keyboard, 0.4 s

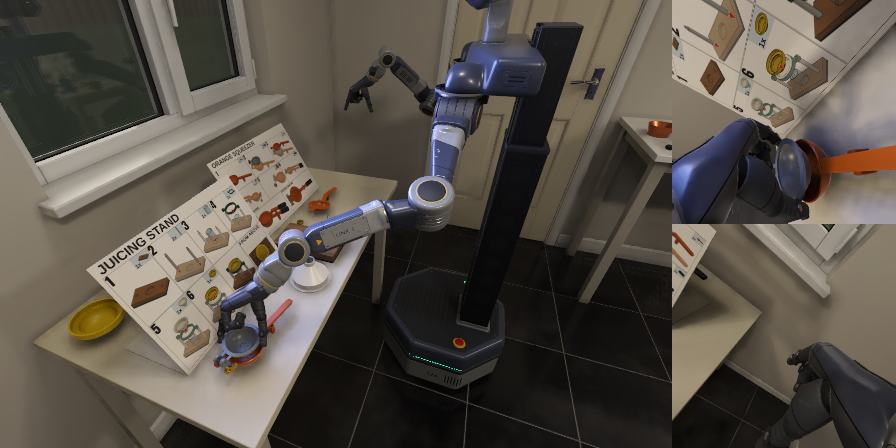R 85 407 1478, 0 100 0, -93 0 37, 72, tips 15 -12 123, 15 106 124, 6 44 75, -10 40 66, -22 39 60. L -225 610 453, -6 83 -55, 99 0 -10, 55, tips 15 2 125, 15 -93 126, 6 -44 67, -9 -41 61, -21 -40 55. Base. Camera 671, -2 57 82, 100 3 0

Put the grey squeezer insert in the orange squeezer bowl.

R> x1 L> f2 x15
